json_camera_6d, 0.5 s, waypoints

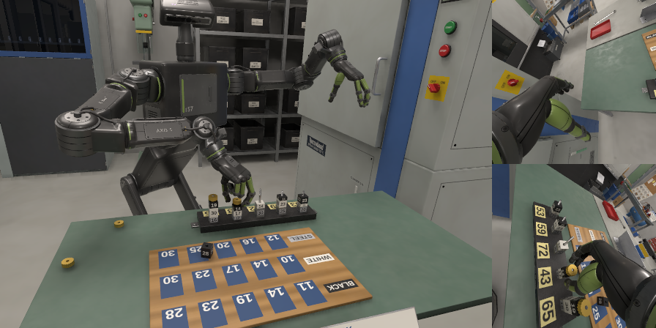R -27 103 876, -4 94 33, 94 15 -31, 35, tips 14 21 124, 24 71 125, 6 72 125, -10 40 66, -21 39 59. L 348 -218 1049, -4 94 34, -71 -26 65, 96, tips 15 12 123, 21 -106 124, 4 -106 125, -13 -107 122, -28 -104 102. Base. Camera 480, 3 -94 -34
{"right": {"position": [-0.027, 0.103, 0.876], "rotation": [0.341, -0.301, 0.890, 0.939, 0.152, -0.308], "gripper": 0.035, "thumb": [0.014, 0.021, 0.124], "index": [0.024, 0.071, 0.125], "middle": [0.006, 0.072, 0.125], "ring": [-0.010, 0.040, 0.066], "little": [-0.021, 0.039, 0.059]}, "left": {"position": [0.348, -0.218, 1.049], "rotation": [-0.704, 0.218, -0.676, -0.710, -0.262, 0.654], "gripper": 0.096, "thumb": [0.015, 0.012, 0.123], "index": [0.021, -0.106, 0.124], "middle": [0.004, -0.106, 0.125], "ring": [-0.013, -0.107, 0.122], "little": [-0.028, -0.104, 0.102]}, "base": [0.000, 0.000, 0.000]}

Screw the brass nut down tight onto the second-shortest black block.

{"right": {"position": [-0.027, 0.103, 0.875], "rotation": [-0.430, -0.314, 0.846, 0.902, -0.114, 0.416], "gripper": 0.035, "thumb": [0.015, 0.021, 0.124], "index": [0.024, 0.071, 0.125], "middle": [0.006, 0.072, 0.125], "ring": [-0.010, 0.040, 0.065], "little": [-0.021, 0.039, 0.059]}, "left": {"position": [0.349, -0.217, 1.049], "rotation": [-0.704, 0.219, -0.676, -0.710, -0.263, 0.654], "gripper": 0.096, "thumb": [0.015, 0.012, 0.123], "index": [0.021, -0.106, 0.124], "middle": [0.004, -0.106, 0.125], "ring": [-0.013, -0.107, 0.122], "little": [-0.028, -0.104, 0.102]}, "base": [0.000, 0.000, 0.000]}
